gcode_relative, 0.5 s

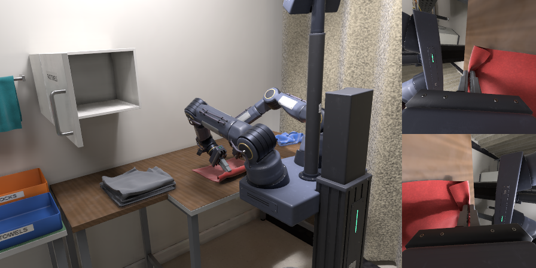R 393 -86 56, -83 -1 -56, -56 -1 83, 4. L 390 74 56, -83 -2 -56, 56 1 -83, 5. Base. Camera -707 957 665, 80 -53 -28, -57 -82 -6

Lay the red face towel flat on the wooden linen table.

T1 G91 G1 X2.7 Y0.1 Z0.5 A-0.1 B8.3 C-0.1 S5.8
T2 G91 G1 X2.3 Y0.4 Z0.2 A0.1 B8.3 C0.1 S6.0
